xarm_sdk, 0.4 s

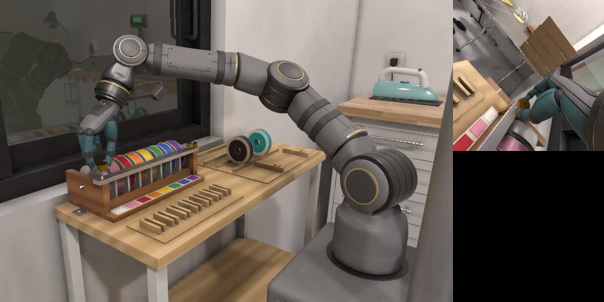R 483 278 92, 0 0 -100, -9 100 0, 11, tips 13 22 104, 13 54 105, 6 37 52. Base. Camera -76 667 322, 55 -78 -30, -81 -58 2
arm.set_servo_cartesian([483.5, 278.3, 92.1, -179.9, -0.2, -174.9])
arm.set_gripper_position(121)
arm.move_thumb(12.7, 21.8, 104.3)
arm.move_index(13.2, 54.2, 105.3)
arm.move_middle(5.5, 37.4, 52.5)
base.move(0.0, 0.0, 0.0)

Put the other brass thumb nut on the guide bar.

arm.set_servo_cartesian([484.0, 277.8, 84.8, -179.9, -0.2, -174.9])
arm.set_gripper_position(0)
arm.move_thumb(14.0, 33.6, 101.4)
arm.move_index(14.5, 43.9, 102.2)
arm.move_middle(5.5, 37.5, 53.3)
base.move(-0.1, -0.1, 0.0)
